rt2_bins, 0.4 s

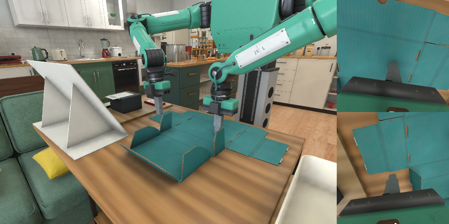R 563 -56 56, -1 12 -99, -13 98 12, 0. L 459 159 15, 1 1 -100, -15 99 1, 0. Base. Camera 957 504 303, -58 -74 -35, -78 62 -2

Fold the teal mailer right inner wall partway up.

0 89 67 119 106 125 128 255 128 128 128 128 128 128 254 128 128 128
